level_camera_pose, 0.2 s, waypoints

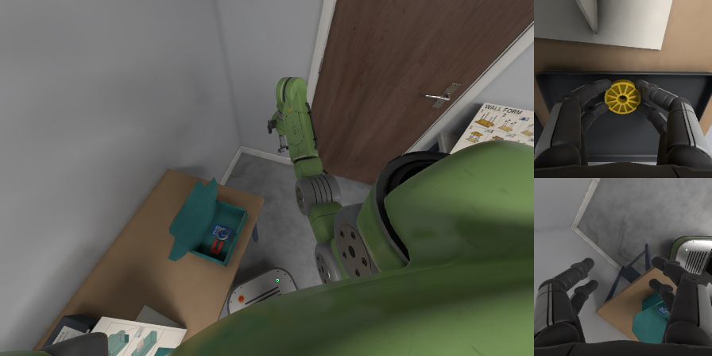R 51 584 555, -9 98 19, 40 21 -89, 80, tips 19 -48 147, 18 48 146, -18 48 146, -18 -48 146. L -671 851 -351, 4 100 -2, -32 0 -95, 31, tips 19 23 146, 18 -24 146, -18 -29 146, -18 28 146. Base. Camera 870, 0 85 53, 100 0 0
R513646389491598519540521411080t500500500i500500500m500500500r500500500 L332713162504600498468500405031t500500500i500500500m500500500r500500500 B500500500

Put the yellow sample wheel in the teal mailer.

Rt500501500i500499500 L333712162505600498468500405016t500490497i500516495m500516496r500484496
